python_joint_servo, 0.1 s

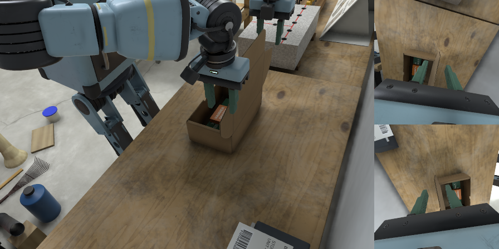R joints 111 31 -109 87 101 -77 -35, 513 -173 232, 0 1 -100, -100 4 0, 44. L joints 102 27 -96 82 93 -86 -38, 524 146 229, 0 0 -100, 100 -4 0, 43. Torso joints 508. Base. Camera 726 -612 658, -42 58 -70, 87 47 -14
right.servo_j([1.945, 0.540, -1.905, 1.520, 1.762, -1.344, -0.603])
right.gripper.move(0.044)
left.servo_j([1.783, 0.477, -1.671, 1.429, 1.620, -1.496, -0.658])
left.gripper.move(0.043)
torso.move(0.508)
base.move(0.000, 0.000, 0.000)

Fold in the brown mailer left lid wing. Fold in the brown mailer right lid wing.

right.servo_j([1.914, 0.535, -1.910, 1.505, 1.742, -1.323, -0.610])
right.gripper.move(0.037)
left.servo_j([1.756, 0.459, -1.676, 1.396, 1.611, -1.486, -0.682])
left.gripper.move(0.037)
